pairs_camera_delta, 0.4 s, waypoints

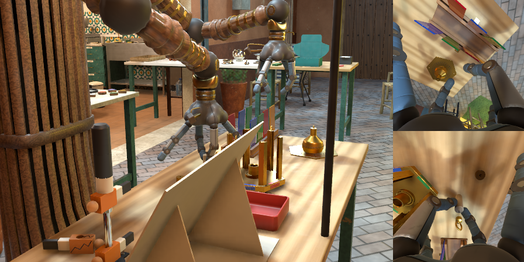R 32 79 1368, 2 97 25, -37 -22 90, 19, tips 0 -17 179, 146 0 158, 0 21 179, -142 0 161. L 294 -154 1641, 2 97 24, -80 -13 58, 39, tips 0 30 179, 146 0 158, 0 -29 178, -146 0 158. Base. Camera 474, -2 -97 -24

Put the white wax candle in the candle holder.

R: position x=+5 y=-46 z=-3 grip=-18 thumb thumb_x=+0 thumb_y=+21 thumb_z=-14 index index_x=-12 index_y=+0 index_z=+10 middle middle_x=+0 middle_y=-31 middle_z=-21 ring ring_x=+10 ring_y=+0 ring_z=+7 | L: position x=+0 y=+0 z=+0 grip=+1 thumb thumb_x=+0 thumb_y=+0 thumb_z=+0 index index_x=+0 index_y=+0 index_z=+0 middle middle_x=+0 middle_y=+0 middle_z=+0 ring ring_x=+0 ring_y=+0 ring_z=+0 | base forward=+0 left=+0 turn_left=+0.0
